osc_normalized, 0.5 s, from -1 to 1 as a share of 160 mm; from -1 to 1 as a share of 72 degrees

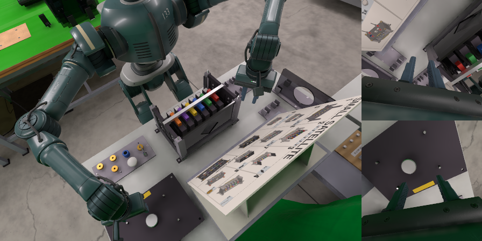R 544 -387 112, 0 0 -100, -27 -96 0, 62. L 486 135 205, 0 -1 -100, -86 -52 0, 27. Base. Camera 731 -255 763, -49 23 -84, 57 81 -11

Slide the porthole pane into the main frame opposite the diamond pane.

[0.000, 0.000, 0.000, 0.000, 0.000, 0.000, -0.13, 0.205, 0.721, -0.004, 0.007, 0.002, 0.355, 0.51, 0.000, 0.000, 0.000]
